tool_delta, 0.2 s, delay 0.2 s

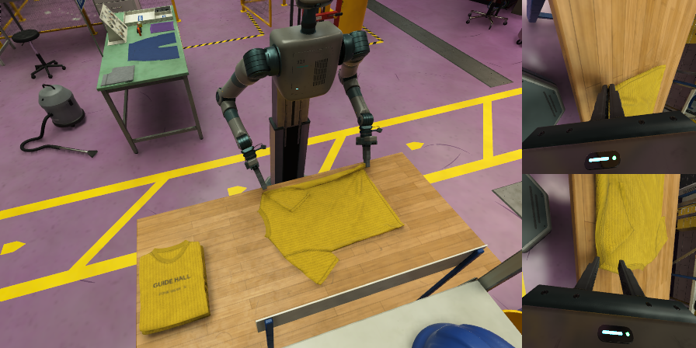R -32 1185 945, 37 75 -55, 6 -61 -79, 45. L 565 1212 1102, 5 76 -65, 32 -63 -71, 4. Base. Camera 1248, -3 75 66, 100 4 0

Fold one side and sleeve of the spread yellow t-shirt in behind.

R517546458525499500500 L500500500500500500496 B500500500
